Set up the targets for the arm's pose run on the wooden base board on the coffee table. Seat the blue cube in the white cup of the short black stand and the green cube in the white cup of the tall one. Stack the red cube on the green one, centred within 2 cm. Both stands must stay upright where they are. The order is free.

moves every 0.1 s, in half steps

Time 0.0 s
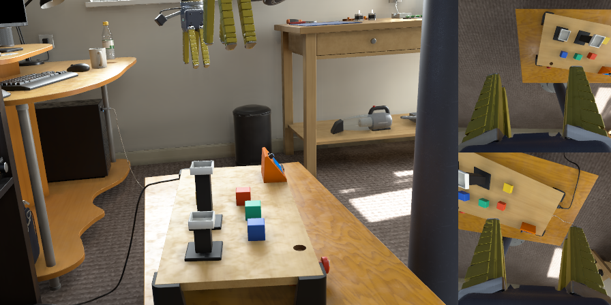C517 R474542601500600500473500596110e536488660 L498519451500600500473500596110e577466416

L500500500500500500460
L502506504500500500460
L503516510500500500460
L503538523
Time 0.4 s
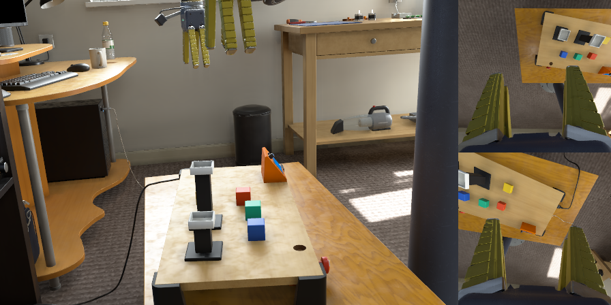C517 R474542601500600500473500596110e536488660 L498520452500600500473500596103e577467416

L506560535500502500465
L511578546500504502500
L512586552499506506500
L512592554499508508500
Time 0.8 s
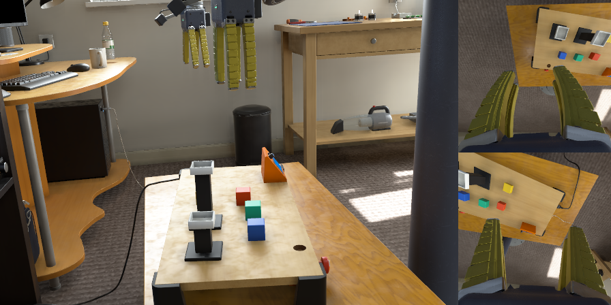C517 R474542601500600500473500596110e536488660 L500538462498600499476500597069e577476420

L510594555499508508500
L510594555499510508500
L512592556499512508500e512566534
L512592554499512508500
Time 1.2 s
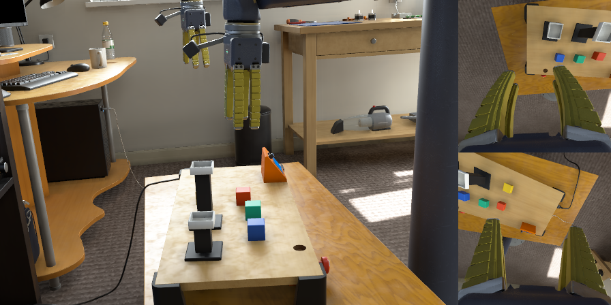C517 R474542601500600500473500596110e536488660 L502555472494600499482500598069e578488426

L512594554499512510500
L510592554499512512500
L512592554501512510500
L512592554499512510500
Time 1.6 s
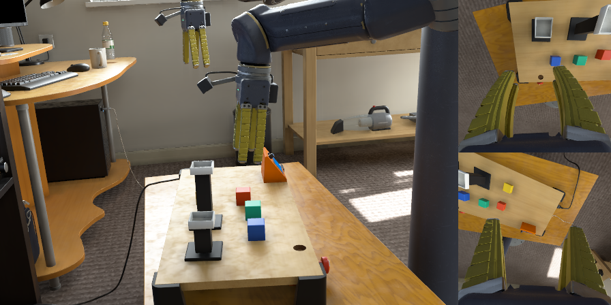C517 R474542601500600500473500596110e536488660 L505575484487599500491499600069e581501434

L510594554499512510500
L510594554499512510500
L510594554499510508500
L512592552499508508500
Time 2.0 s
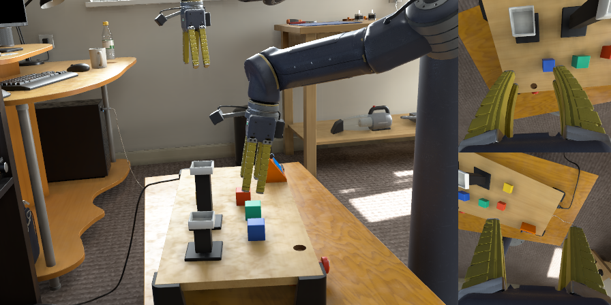C517 R474542601500600500473500596110e536488660 L507597497481598500500500600069e583512445

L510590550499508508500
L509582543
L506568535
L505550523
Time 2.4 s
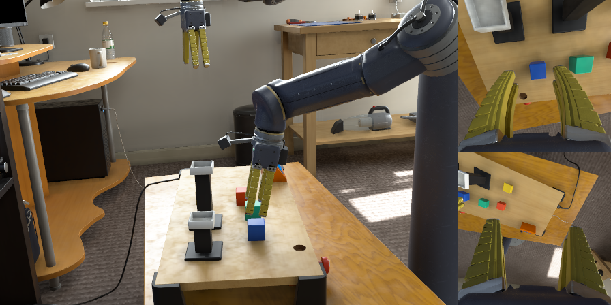C517 R474542601500600500473500596110e536488660 L509613505479598500503500600069e585520456

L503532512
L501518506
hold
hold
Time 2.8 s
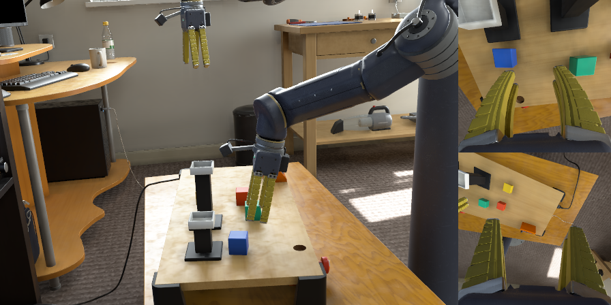C517 R474542601500600500473500596110e536488660 L509617506479598500503500600069e585522459

hold
L495500491500502500500
L486500480
L472500461500508500500
L462500445502512500500
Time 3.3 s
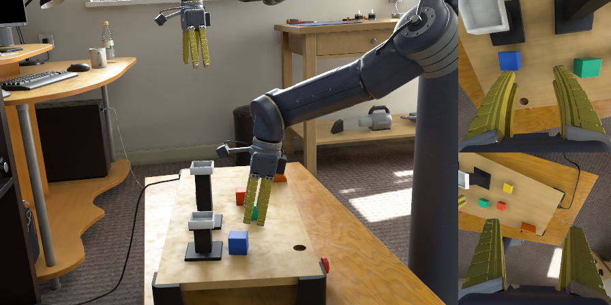C517 R474542601500600500473500596110e536488660 L506617502479598501506500600069e583521458

L460500443502514500500
L467500452500512502500
L476498465500508502500
L485500476
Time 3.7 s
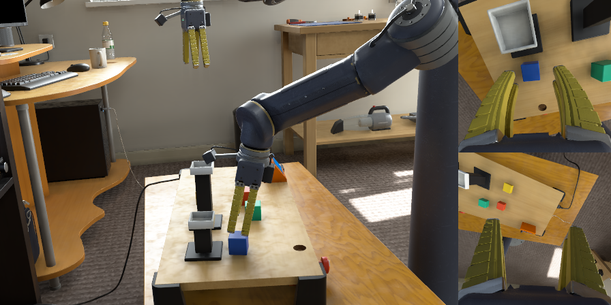C517 R474542601500600500473500596110e536488660 L499617492478598503514500599069e580517456

L493500489
hold
hold
L500512500
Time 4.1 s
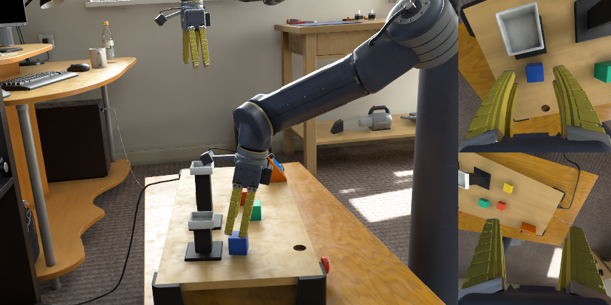C517 R474542601500600500473500596110e536488660 L498617491478598503514500599069e579517456

L500526500
L500536500500498500500
L500538500498498500460
L500530500498498500460
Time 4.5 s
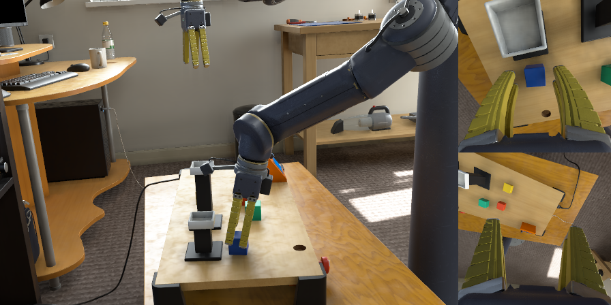C517 R474542601500600500473500596110e536488660 L498623490478598503513500599069e578519461

L500520500500500500460
hold
L500502500500500500464
hold
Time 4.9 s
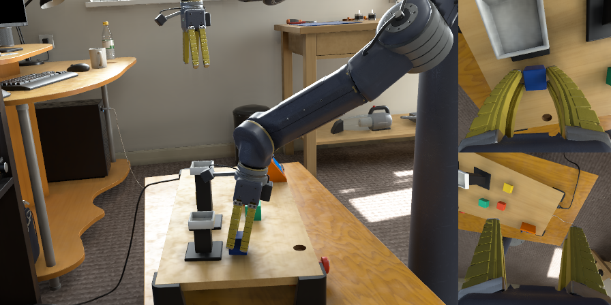C517 R474542601500600500473500596110e536488660 L498626490479598503513500599040e578520463

hold
hold
hold
hold
hold
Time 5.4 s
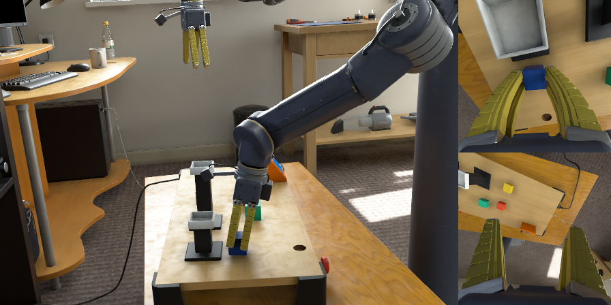C517 R474542601500600500473500596110e536488660 L498625490479598503513500599037e578520462

L500492500
L500478500
L496452500500498500490e500482466
L492432499
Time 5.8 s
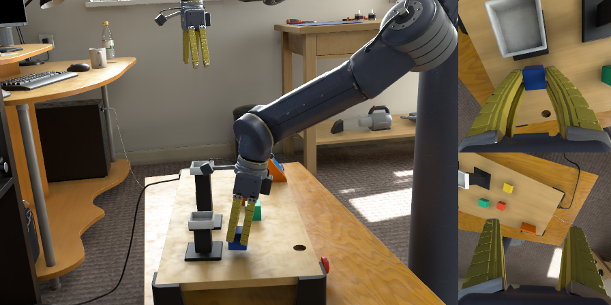C517 R474542601500600500473500596110e536488660 L498622490478598502513500599037e578518459

L484414500500494498500
L476406501502492498500
L462410502502492498500
L452422500500492500500
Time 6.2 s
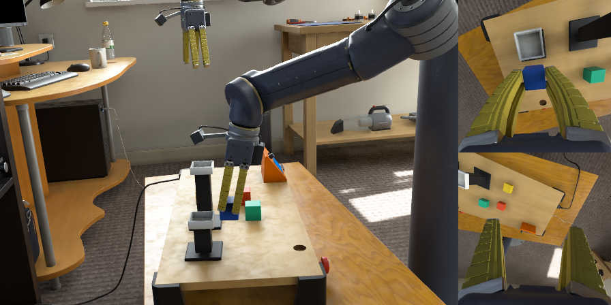C517 R474542601500600500473500596110e536488660 L493602490478598502508500600037e577512451

L441448501500494500500
L441476501500496500500
L452506500500496500500
L464524502
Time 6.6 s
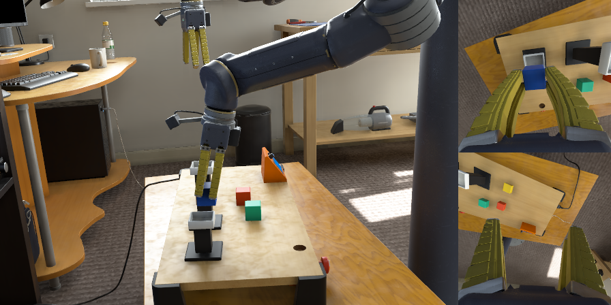C517 R474542601500600500473500596110e536488660 L482596491479598501504499600037e569509456

L480530502
L492522501
L500512500
hold
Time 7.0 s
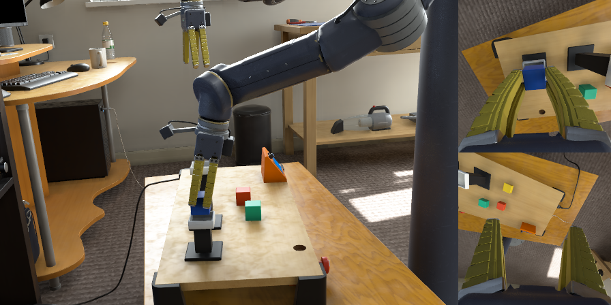C517 R474542601500600500473500596110e536488660 L479601491478598501504500600037e566510461

hold
hold
L500502500
L500506500500498500500
L500510500
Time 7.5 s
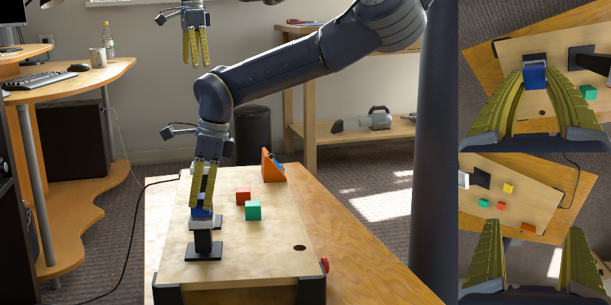C517 R474542601500600500473500596110e536488660 L479602491478598501503500600037e566510461

L500512500
L500512500
L500512500
L500512500
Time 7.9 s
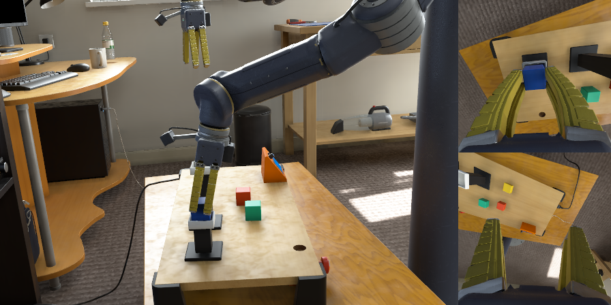C517 R474542601500600500473500596110e536488660 L479604491478598501503500600037e566511463

L500512500
L500510500498500500500
L500508500
L500506500
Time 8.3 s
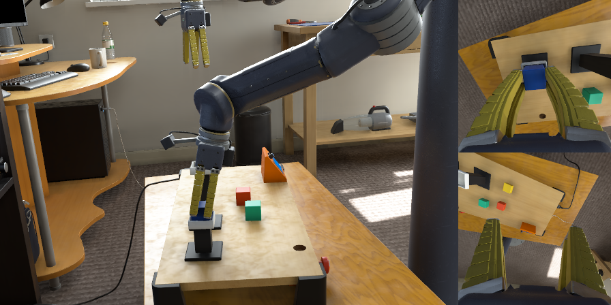C517 R474542601500600500473500596110e536488660 L479607491478598500503501600037e566512465

L500504500
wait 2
L500500500500500500535
L500498500
hold
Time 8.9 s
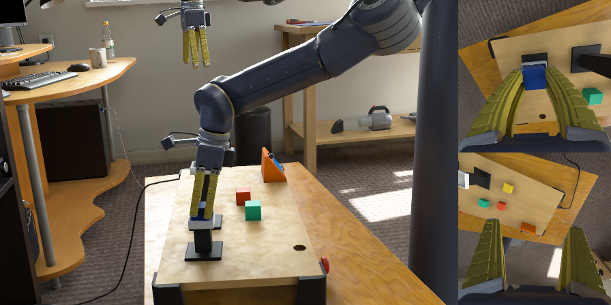C517 R474542601500600500473500596110e536488660 L479607491478598500503501600037e566512465

hold
hold
hold
hold
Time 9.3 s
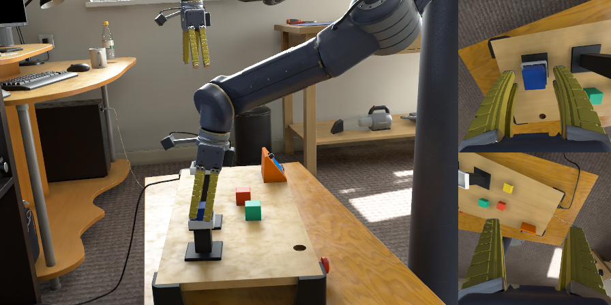C517 R474542601500600500473500596110e536488660 L479607491478598500503501600069e566512465

hold
L500490500
L502474500
L504450504e504482464
L507432511
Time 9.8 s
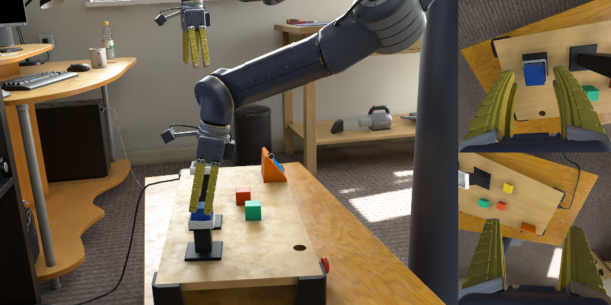C517 R474542601500600500473500596110e536488660 L480603491478598500503501600069e567510461

L515422524
L528426539
L540446557
L548472572
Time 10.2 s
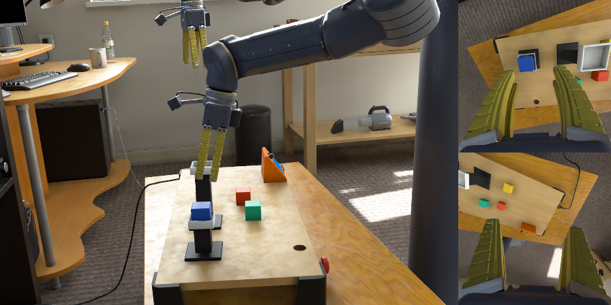C517 R474542601500600500473500596110e536488660 L485586498477597500503501600069e569507454

L553500581
L555520583502500498500
L553540579
L552552574
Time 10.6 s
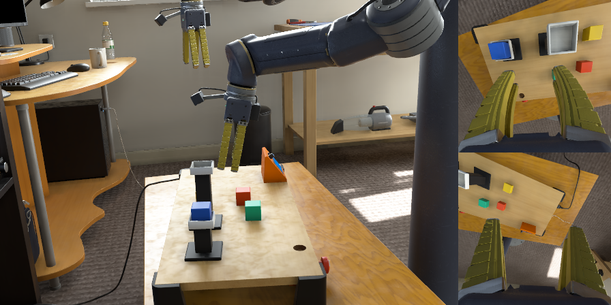C517 R474542601500600500473500596110e536488660 L496589515478598501503500600069e572513459

L546560570
L543566565
L538572555e515532546
L531574546e511526544
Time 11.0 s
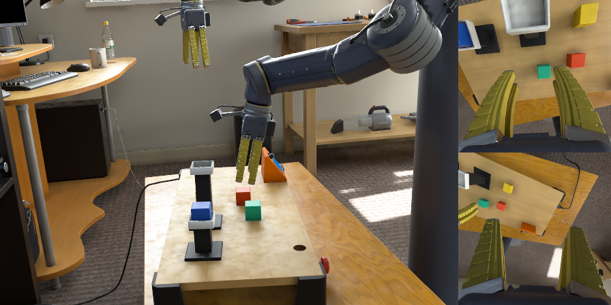C517 R474542601500600500473500596110e536488660 L505603529479598501503500600069e575521469

L522566533
L516556522
L507540509
L504526504
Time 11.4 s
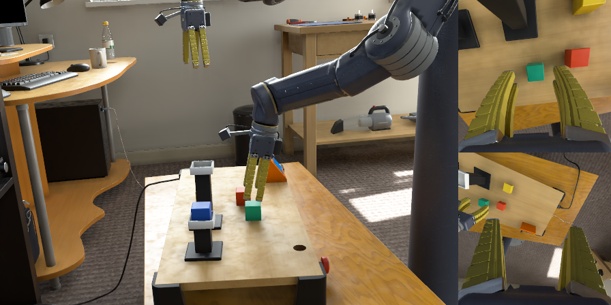C517 R474542601500600500473500596110e536488660 L508615534479598501503500600069e577525476

hold
hold
L500500500
hold
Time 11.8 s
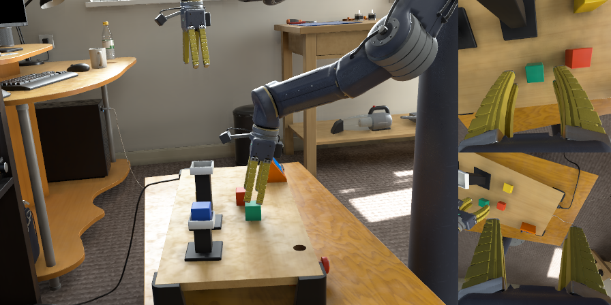C517 R474542601500600500473500596110e536488660 L508617534478598501503500600069e577525477

L500502500
L500510500
L500524500
L500536500
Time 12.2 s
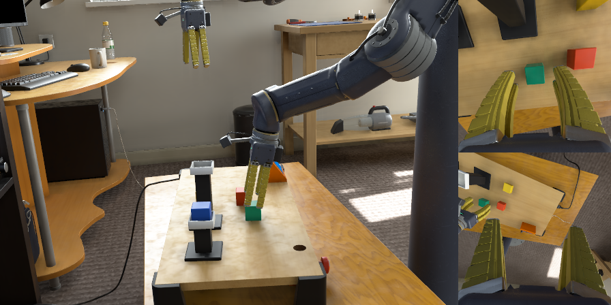C517 R474542601500600500473500596110e536488660 L508620534478598501503500600069e577526478

L500538500500502500460
L500530500500502500460
L500518500500500500460
L500508500
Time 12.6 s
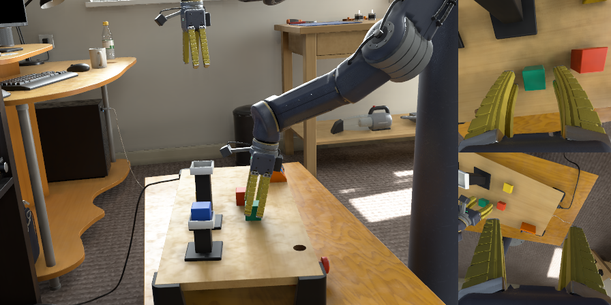C517 R474542601500600500473500596110e536488660 L508626534479598501503500600068e577527482

hold
L500500500500500500461
hold
hold
